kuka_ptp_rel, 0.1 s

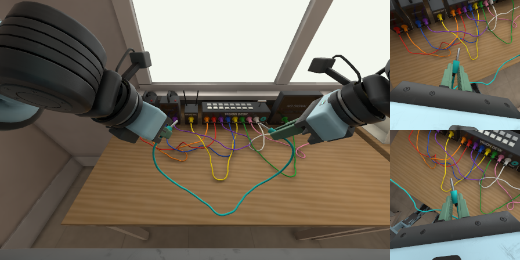R joints 119 67 -68 135 95 -81 28, 415 -210 263, 36 33 -87, 68 -74 0, 13. L joints 136 39 -84 133 88 -79 63, 407 76 275, 42 -27 -87, -56 -83 -1, 13. Torso joints 415. Base. Head 0 46. Camera 190 0 503, 70 0 -72, 0 -100 0

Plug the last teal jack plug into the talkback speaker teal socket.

R: PTP_REL {A1 0.42, A2 2.24, A3 0.53, A4 -0.12, A5 -1.29, A6 -1.98, A7 4.24}
R: GRIP(0.0)
L: PTP_REL {A1 1.05, A2 -5.02, A3 -0.68, A4 -2.99, A5 -0.51, A6 -2.39, A7 7.03}
L: GRIP(0.1)
